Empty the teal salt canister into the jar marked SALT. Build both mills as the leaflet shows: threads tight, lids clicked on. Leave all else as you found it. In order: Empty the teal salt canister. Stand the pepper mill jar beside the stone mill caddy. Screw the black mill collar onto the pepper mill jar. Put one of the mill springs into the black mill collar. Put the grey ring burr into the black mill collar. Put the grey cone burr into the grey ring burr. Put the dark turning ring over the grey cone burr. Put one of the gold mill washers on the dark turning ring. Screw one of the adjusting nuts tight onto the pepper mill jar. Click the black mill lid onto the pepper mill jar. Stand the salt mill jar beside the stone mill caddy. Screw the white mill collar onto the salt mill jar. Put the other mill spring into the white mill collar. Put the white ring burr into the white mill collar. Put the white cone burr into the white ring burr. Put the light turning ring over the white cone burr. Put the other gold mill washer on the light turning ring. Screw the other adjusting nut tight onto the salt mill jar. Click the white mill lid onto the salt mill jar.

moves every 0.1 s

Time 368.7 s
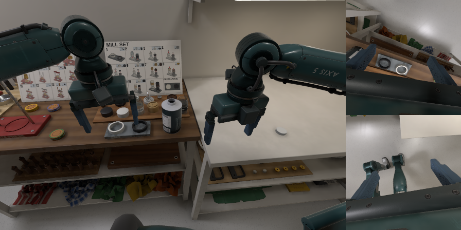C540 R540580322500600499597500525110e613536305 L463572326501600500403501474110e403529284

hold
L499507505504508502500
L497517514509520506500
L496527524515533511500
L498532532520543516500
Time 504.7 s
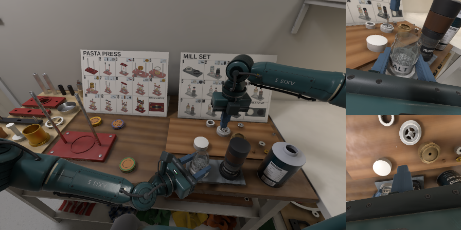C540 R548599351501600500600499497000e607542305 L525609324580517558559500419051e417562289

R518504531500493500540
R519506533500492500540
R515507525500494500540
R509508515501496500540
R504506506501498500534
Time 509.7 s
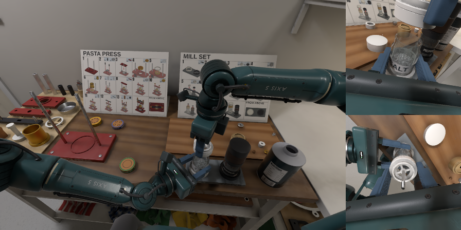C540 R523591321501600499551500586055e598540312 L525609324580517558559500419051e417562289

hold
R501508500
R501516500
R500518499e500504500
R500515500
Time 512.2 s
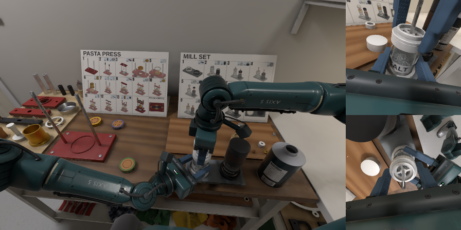C540 R523600321500600499472499404055e598545312 L525609324580517558558500419051e417562289

R500502500500560500500
R500502500500560500500
R500502501500560500500e500501500
R500502501500561500500
R500502501500561500500
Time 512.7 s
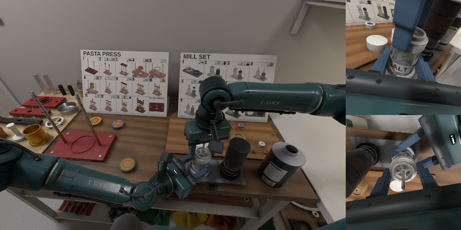C540 R523600321500600500401500489055e598546312 L525609324580517558558500419051e417562289

R500502500500560500500
R500502500500560500500e500501500
R500502500500560500500
R500502501500560500500
R500502500500561500500
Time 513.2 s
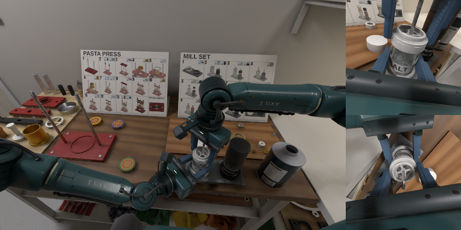C540 R523600321500600500442500582055e598547312 L525609324580517558558500419051e417562289

R500502500500557500500e500501500
R500502500500537500500
hold
hold
hold
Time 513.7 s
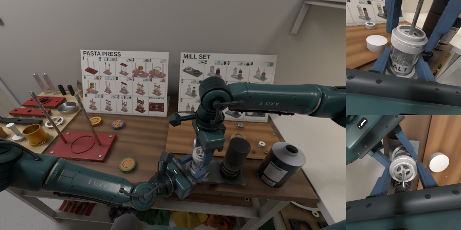C540 R523600321500600500482500598055e598547312 L525609324580517558558500419051e417562289

R500502500500500500510
R500502500500500500507
hold
hold
R500500501500488500500
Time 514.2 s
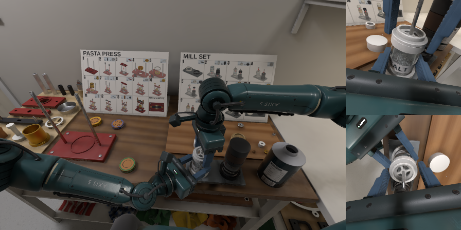C540 R523601321501600500481500598062e598547312 L525609324580517558559500419051e417562289

R500500501500465500500
R500499500500448500500
R500499499500442500500e501496500
R500500500500442500500
R500500500500441500500
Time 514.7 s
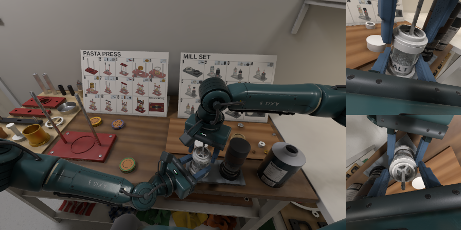C540 R523601321500600500410501543062e598546312 L525609324580517558559500419051e417562289

R500500500500441500500
R500500500500441500500
R500500500500442500500e501497500
R500500500500442500500
R500499500500441500500
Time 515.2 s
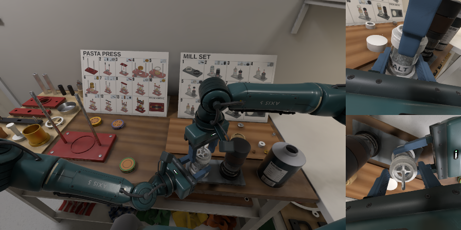C540 R523600321500600500412500452062e598545312 L525609324580517558559500419051e417562289

R500500500500441500500
R500500500500441500500e501496500
R500500500500441500500
R500499500500441500500
R500500500500442500500
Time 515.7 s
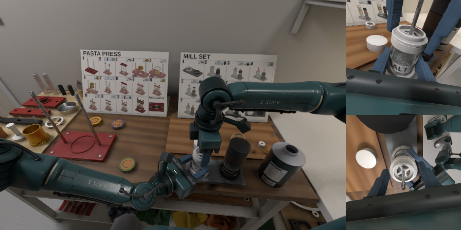C540 R523600321500600500499500400062e598544312 L525609324580517558559500419051e417562289

R500500500500442500500
R500500500500441500500e500497500
R500499500500441500500
R500499500500441500500
R500500500500450500500
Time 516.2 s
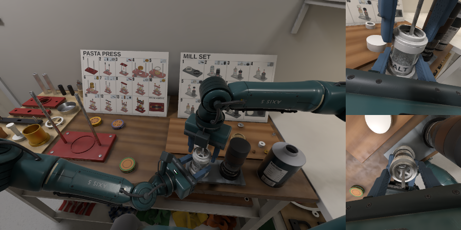C540 R523600321500600500591500458062e598544312 L525609324580517558559500419051e417562289

R500500500500465500500
R500500500500480500460
R500500500500492499460
R500500500500498499460
R500500500500500500490
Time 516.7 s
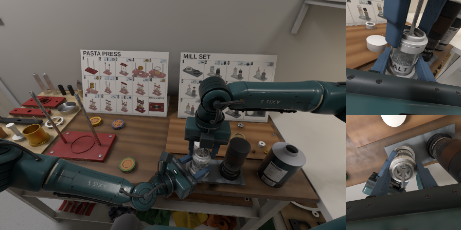C540 R523600321500600500598500482055e598544312 L525609324580517558559500419051e417562289

R500500500500512500490
R500500500500534500490e501498500
R500500500500550500500
R500501500500556500500
R500501500500557500500
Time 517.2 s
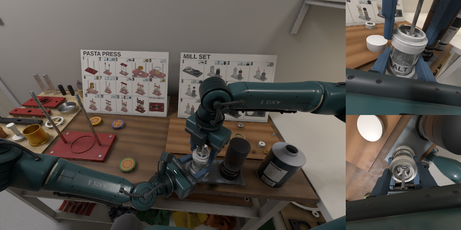C540 R523600321500600500563500422055e598544312 L525609324580517558558500419051e417562289

R500501500500557500500
R500500500500556500500e501500500
R500500500500556500500
R500500500500556500500
R500500500500557500500
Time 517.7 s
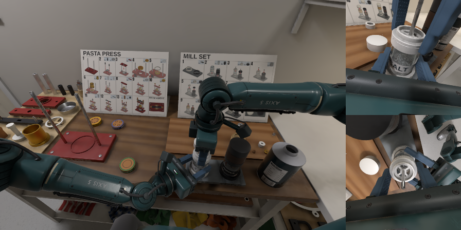C540 R523600321501600500477500403055e598545312 L525609324580517558558500419051e417562289

R500501500500557501500e502499499
R500501500500557501500
R500501500500556500500
R500501500500556500500
R500500500500557500500
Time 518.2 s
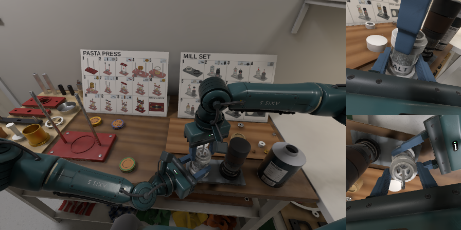C540 R523600321501600500405500468055e598545312 L525609324580517558558500419051e417562289

R500500500500557500500
R500500501500556500500e501498500
R500500500500556500500
R500500500500550500500
R500500500500538500500
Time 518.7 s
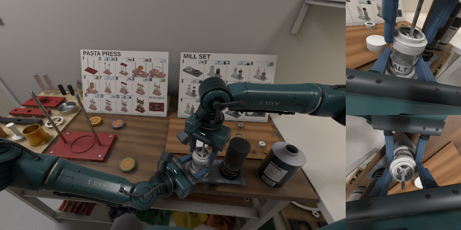C540 R523600321501600499424501565055e598546312 L525609324580517557558500419051e417562289

R500500500500529500500
R500500501501526500500
R500500501501520500500
R500500501500511500500
hold
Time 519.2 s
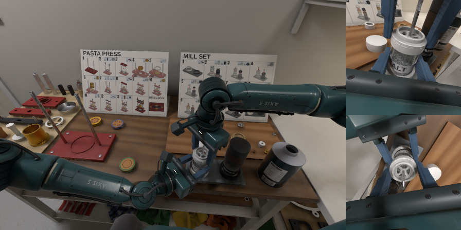C540 R523601321501600499447501585055e598547312 L525609324581517557557500418051e416562289

R500500500
hold
R500500500501504500500
R500500500501511500500
R500500501501519500500
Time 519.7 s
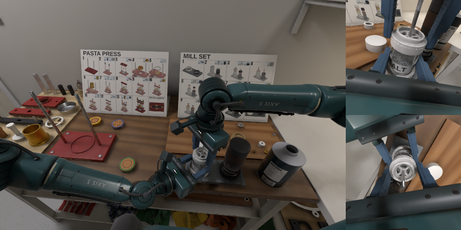C540 R524601321501600500454501589055e598547312 L525609324581517556556501417051e416561289

R500500501500524501500
R500500501500523501500
R500500500500515500500
hold
hold
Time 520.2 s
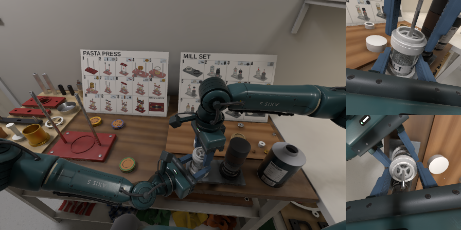C540 R523600321501600499477501597055e598547312 L525609324581517557557500418051e416562289

hold
R500500501500502500510
R500500501500502500509
hold
hold
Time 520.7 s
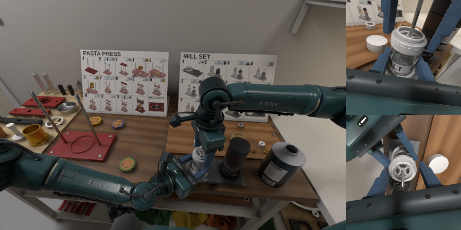C540 R523600321501600499478501598064e598547312 L525609324580517558559500419051e417562289

hold
hold
R500500499500488500500
R500500499500477500500
R500500500500473500500e501497500
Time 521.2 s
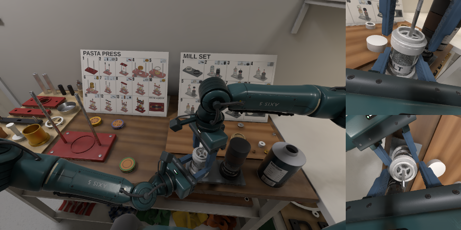C540 R523601321501600499459501591064e598547312 L525609324580517558559500419051e417562289

R500500500500476500460
R500500500500485500460
R500501500500495500460
R500500500500499500460
R500501500500501500490
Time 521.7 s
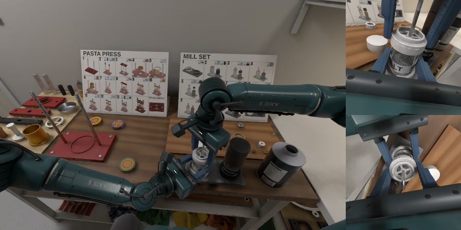C540 R523601321501600499443501582055e598547312 L525609324580517558559500419051e417562289

R500501500500509500490
R500502500500517500490
R500503501500522500500
R500503501500522500500
R500503501500516500500
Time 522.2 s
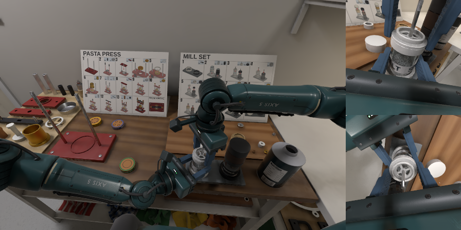C540 R523601321501600499466501594055e598547312 L525609324581517556556501417051e416562289

hold
hold
hold
hold
hold
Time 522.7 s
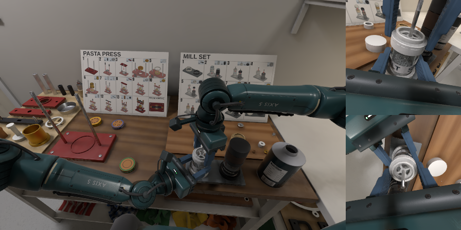C540 R524601321501600499467501595055e598547312 L525609324581517556556500417051e416562289

R499503501500505501510
R499503501500505501509
hold
hold
hold
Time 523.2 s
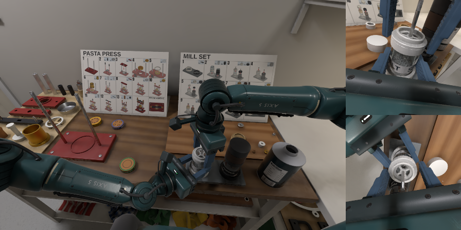C540 R523602321500600499471501596064e598548312 L525609324580517558559500419051e417562289

hold
R500486500
R500471500
R500458500e497479503
R501455500500499500500
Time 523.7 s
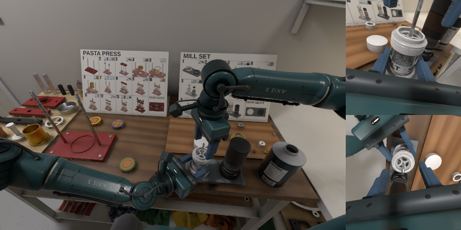C540 R523591321500600499472501596064e598543312 L525608324580517558559501419051e417561289

R508461504500498500500
R517473508500496499461
R532486515500493499500
R544496521500490500500
R551504524500489500500
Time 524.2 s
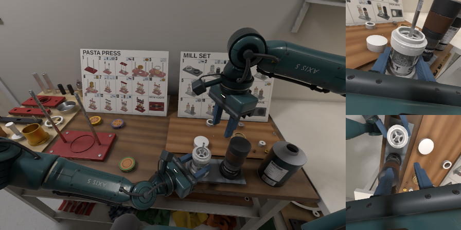C540 R538578328500600499460501592040e606538306 L525608324580517558558500419051e417561289

R552509524500489500500
R551512524500489500500e526502471
R551515524500489500500
R550516524501489499500
R550518524501489499500
